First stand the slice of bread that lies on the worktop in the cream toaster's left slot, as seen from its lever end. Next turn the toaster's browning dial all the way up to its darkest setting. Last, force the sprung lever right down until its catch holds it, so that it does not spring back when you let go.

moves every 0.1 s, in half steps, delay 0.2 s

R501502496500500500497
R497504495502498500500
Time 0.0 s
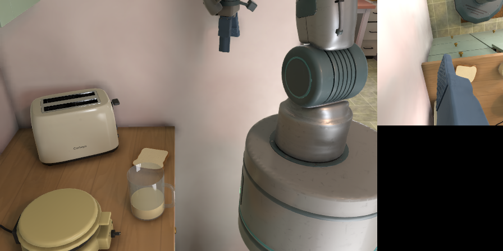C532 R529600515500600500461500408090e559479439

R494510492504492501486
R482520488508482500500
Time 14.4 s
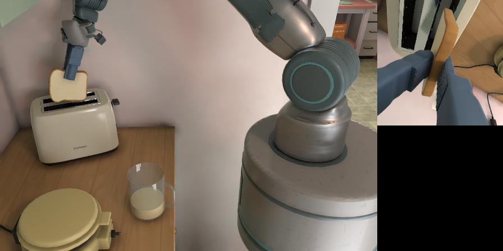C532 R407617500464591482543500410011e503516457

R505550497503502497500
R503550495503502495500
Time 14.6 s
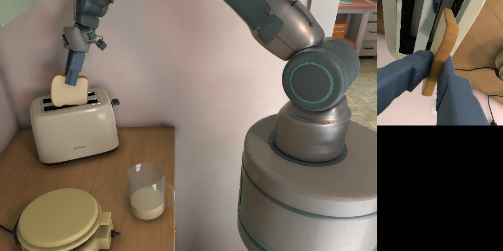C532 R407622500464591482543500410011e502518458

R503550495503500495500
R503546497503500495519
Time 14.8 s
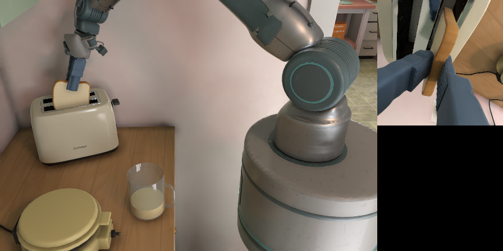C532 R407627500465592483543500409011e501520458

R505538497503500495500
R503528497
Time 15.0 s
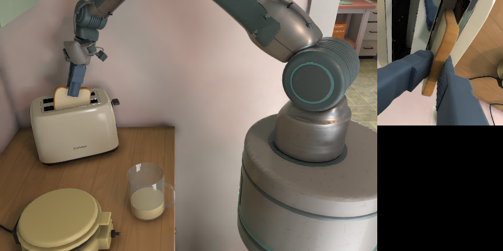C532 R407632500467593484543500410011e499523459

R503516497
hold
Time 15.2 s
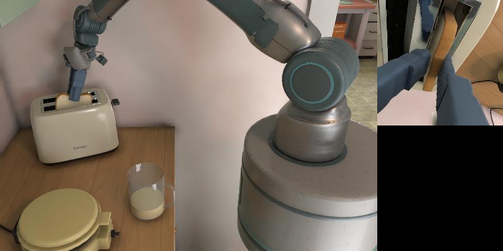C532 R407636501469594485543500410025e498525459

hold
hold
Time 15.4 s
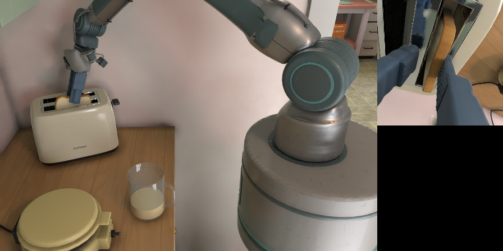C532 R407637501469594485543500410030e497526459

R511490498500500502503
R522480503499502504500
R539466511499500514500
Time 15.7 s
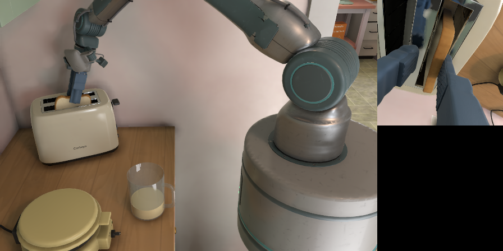C532 R407637501469594485543500409030e497526459

R550462516500498525500
R561466520503498533500
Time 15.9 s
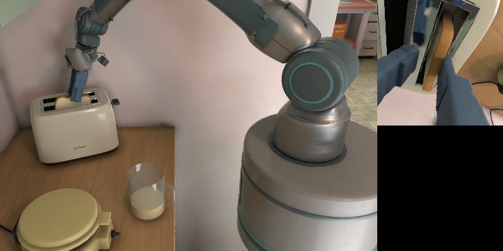C532 R409635501468593485542500409031e499524460

R570476526506500538500
R578488534512502538500
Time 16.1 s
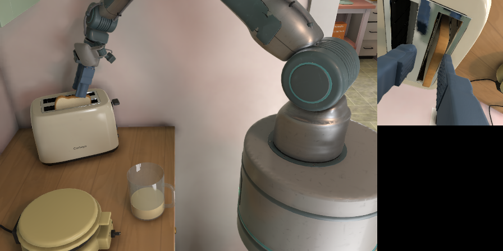C532 R414631503461591485543503410033e504518460

R585502542517504535500
R586520544523506532500
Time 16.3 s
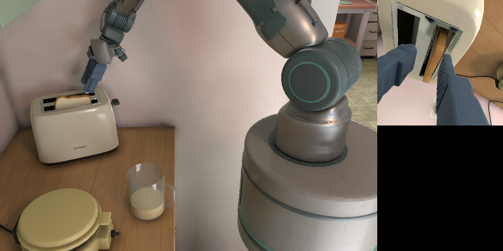C532 R420629506450585486542510410033e511512462

R583540548529508527500
R571562547534508522500
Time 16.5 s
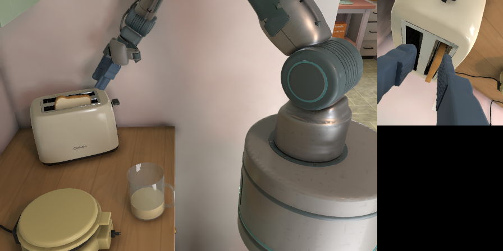C532 R429628511440579492539520410033e517508464

R555578546537506519500
R534590539540504515500
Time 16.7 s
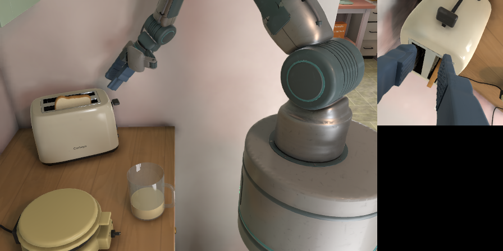C532 R438632516432574500534531411033e521508467

R517592533541504509500
R503592523542504506500
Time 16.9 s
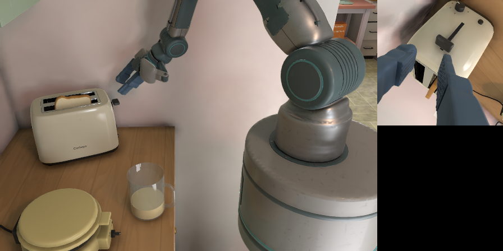C532 R444639521428569510530544415033e522512472

R493588515542502504500
R484582509543500500500
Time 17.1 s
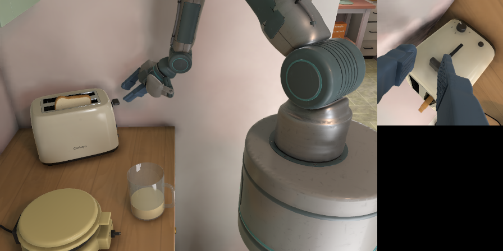C532 R446649525425564520527556421033e519520477

R478576507544500498500
R477570503544502496500
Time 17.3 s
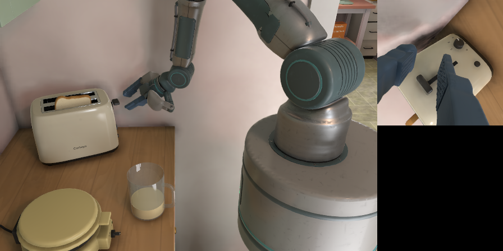C532 R445658527425559529526566430033e515528480

R478568499542502495500
R476560499540502495500
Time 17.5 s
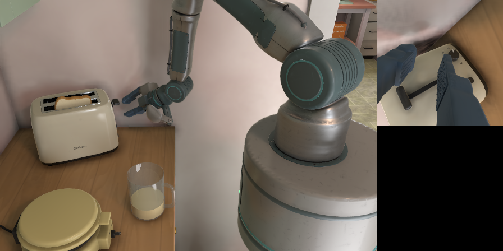C532 R443665528425555537526576440033e510537481

R476552497538500494500
R481538496530500495500
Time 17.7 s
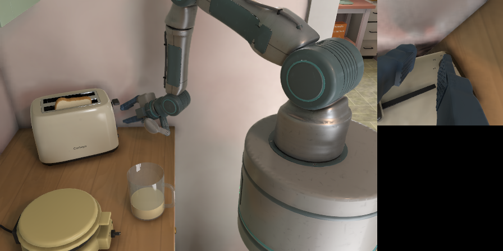C532 R441672528427551545527583451033e504546481

R489526495519502496500
R495510497509502498500
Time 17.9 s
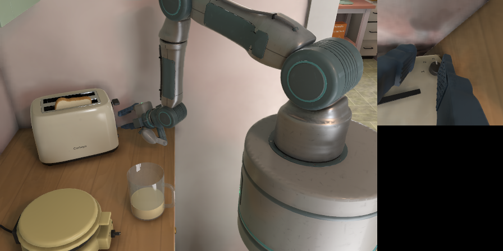C532 R439678529428546552529588462033e500554479

hold
R501498496
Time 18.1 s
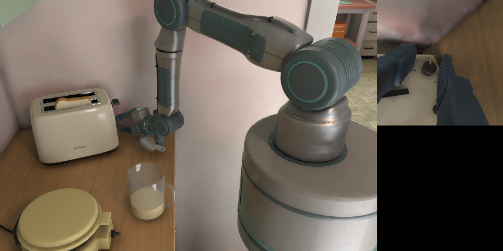C532 R438681528429543555530590469033e497559478

hold
hold
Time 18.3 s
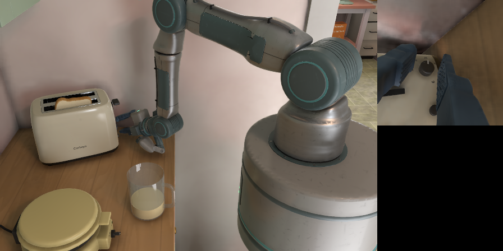C532 R437681528429543556530590470033e497559478

R496502499
R492504500
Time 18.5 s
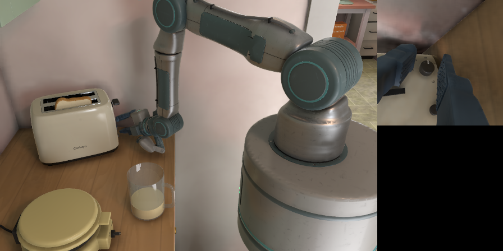C532 R438681528429543556530590470033e497559478

R487506503
R485506505
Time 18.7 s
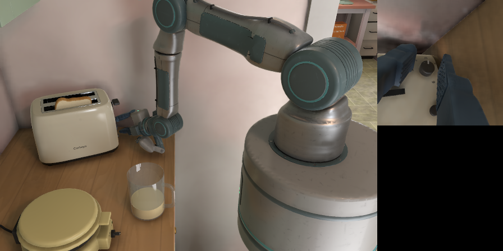C532 R437681529429543556530590470033e497560478

R485504505
R489502502
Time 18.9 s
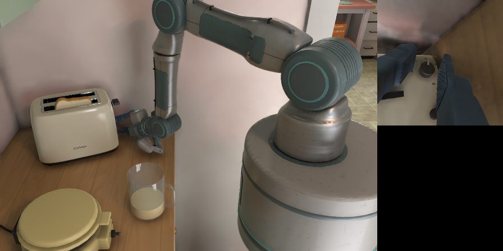C532 R436682529429543556530590470033e496560477

hold
hold
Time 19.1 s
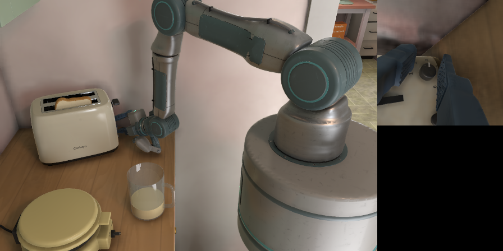C532 R434682530429543556530590470033e496561477

R503500497502500500483
hold
R501500496
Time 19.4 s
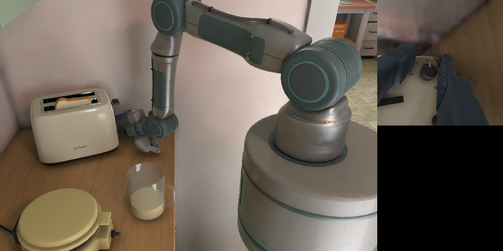C532 R433682530429543556530590470033e496561477

hold
hold
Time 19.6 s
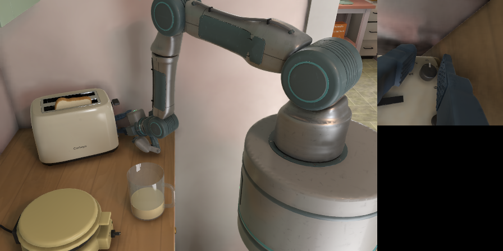C532 R434682530429542556530591470033e496561477

hold
R501502496500500500492
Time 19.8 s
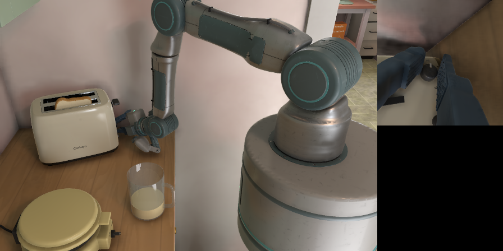C532 R433682530429542556530591470022e496561477

R501502494496500499500
R501502494492500498500
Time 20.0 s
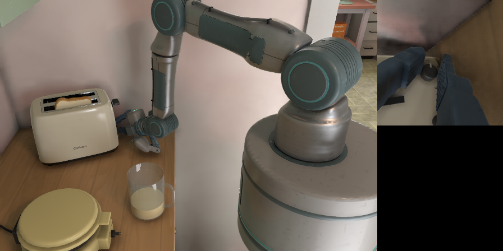C532 R433682530429542556530591470022e496561477

R502502492483500494500
R502504492475500492500
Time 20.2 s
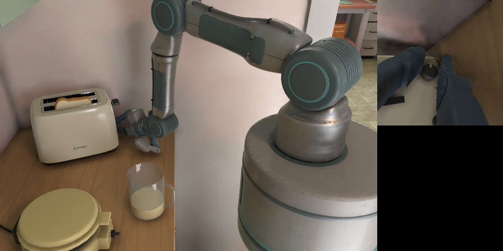C532 R433682530429543556531590470021e496561477

R502504490468500488500
R503504488464500486500
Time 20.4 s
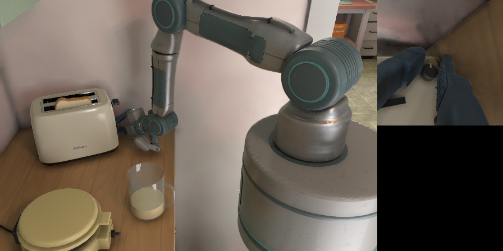C532 R433682530430546554532588466021e496559477

R503504488462500485500
R501504488462498485500
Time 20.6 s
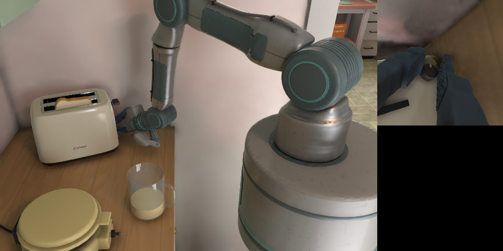C532 R434682530432555549535583456021e498555477

R501502486462498485500
R502502484464498486500
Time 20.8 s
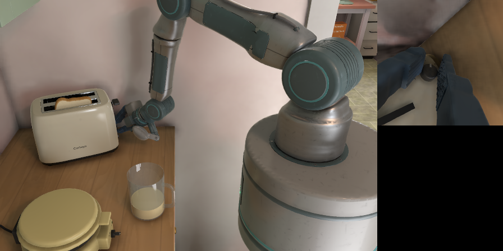C532 R434683529435564541539574446021e500550478

R502502482474498488500
R502502482481498492510
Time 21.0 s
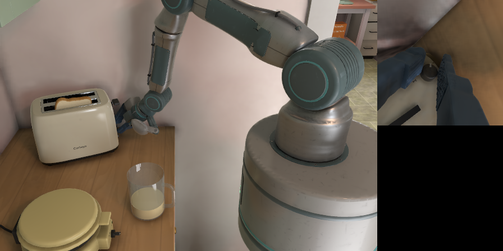C532 R434683529438572531543564436021e502548479

R502502484491498494500
hold
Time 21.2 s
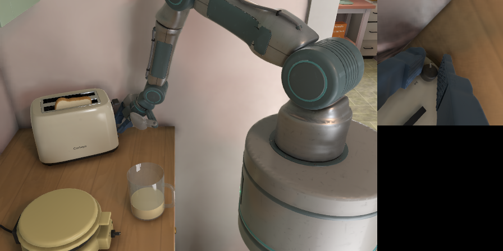C532 R435683529441578523545555430021e503546479

R502500490
hold
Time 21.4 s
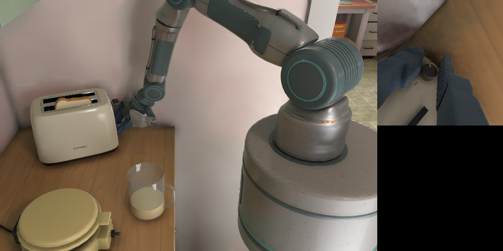C532 R435683528443580519547550427031e503546479

R504500493
hold
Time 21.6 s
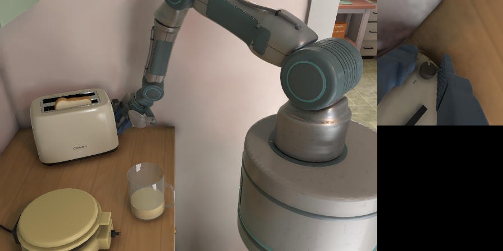C532 R434683527444580520547550428031e503545479

hold
hold
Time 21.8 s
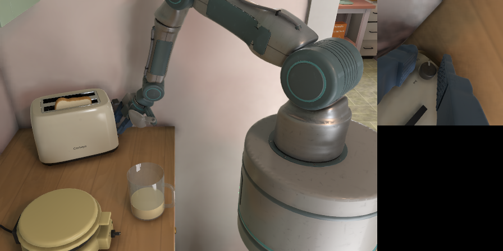C532 R434683528444580520547551428031e503545479

hold
R504502491502500502500
R506502491503500503500
R506504493513500507500
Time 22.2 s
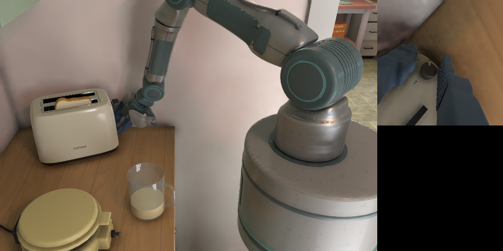C532 R434683528444580520547551428031e503545479

R503502497522500509500
R500504500532500512500
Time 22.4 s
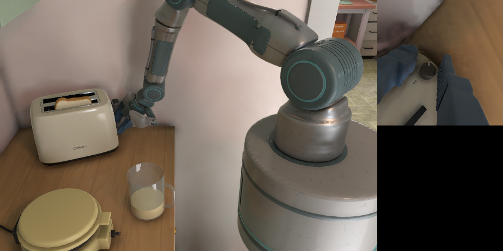C532 R435683528443580520547552428031e503545479

R500500502538500515500
R501502504540500515500
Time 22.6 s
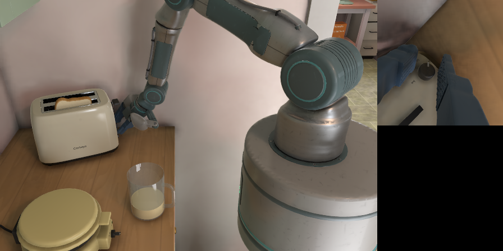C532 R435683528441576526545558432031e503546479

R501500504540502515500
R499500504540502515500
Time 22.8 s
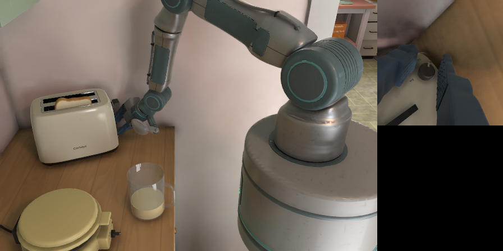C532 R435683528437570534542568440031e501548478

R499498504540500515500
R500496502532500513500
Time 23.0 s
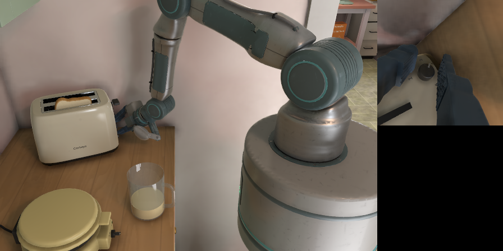C532 R435683529434561543539577449031e499552478

R498496502524500510485
R496496499515500506500
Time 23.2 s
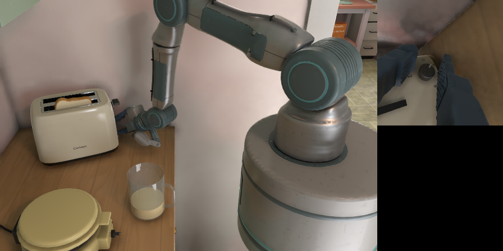C532 R434683530431552551534585460031e497557477

R498498498
R501502494498500500500
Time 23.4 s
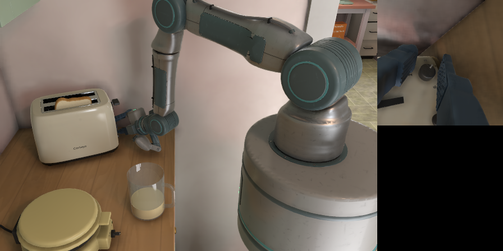C532 R434683530429544555531589468031e496560477

R501502494492500498500
R502502492483500494493
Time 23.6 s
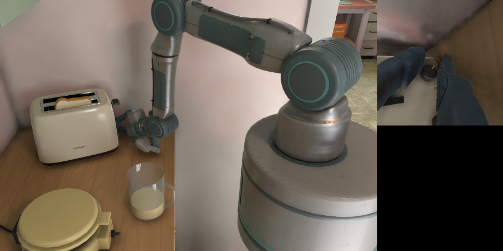C532 R434682530429542556530591471022e496561477

R502504490474500490500
R502504490466500488500
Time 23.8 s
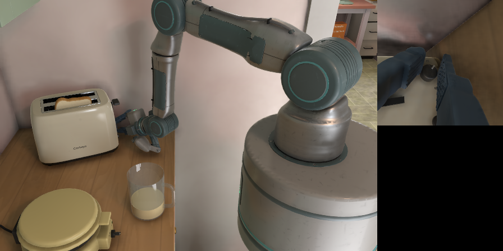C532 R434682530429543556531590469021e496561477

R503504488462500487500
R503504488460500485500
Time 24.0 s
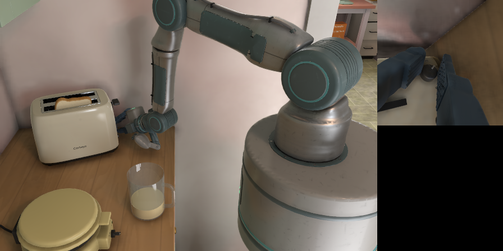C532 R434682530431550552534586462021e497557477

R501502486462498485500
R501502486462498485500
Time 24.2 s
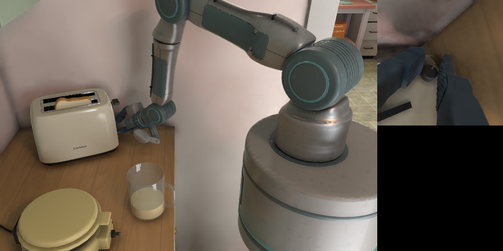C532 R434683530433560544537578450021e499552478

R502502482462498485500
R503502480466498486500
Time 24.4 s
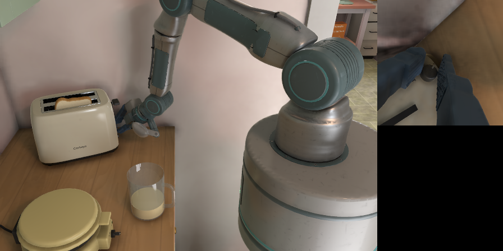C532 R434683529437569536541569440021e501549478

R504502481472498487510
R504502482484498490500
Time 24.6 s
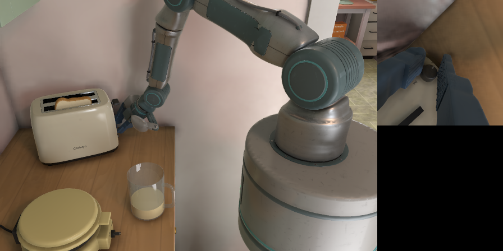C532 R435683529440576526544558432021e503546479

R504504484493498494500
R504504484
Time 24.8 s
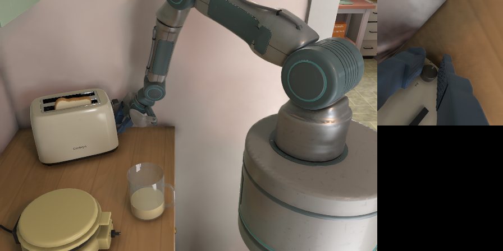C532 R435683528444581517547548426021e504546480

R507502489502498502500
R506500493511498507500
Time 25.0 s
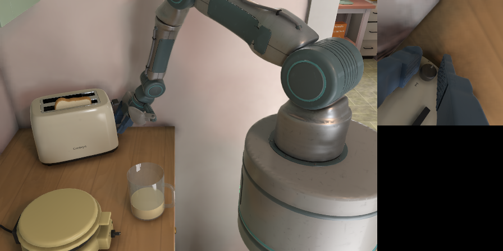C532 R435683527446583515548545425032e504545480

R503502495520500511500
R500502498530500513500
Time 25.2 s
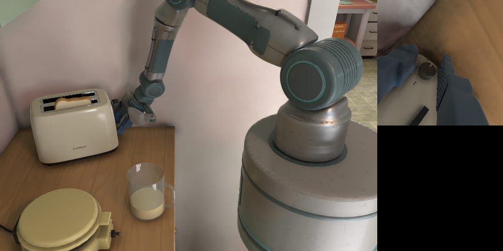C532 R435683527446583514548545425031e504545480

R500502502534500514500
R501502504538500515500
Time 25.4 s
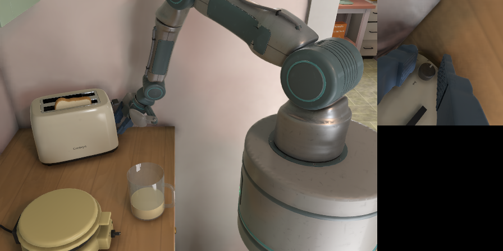C532 R435683527443580519547551428031e503546480

R501502504540502515500
R501500504542502516500
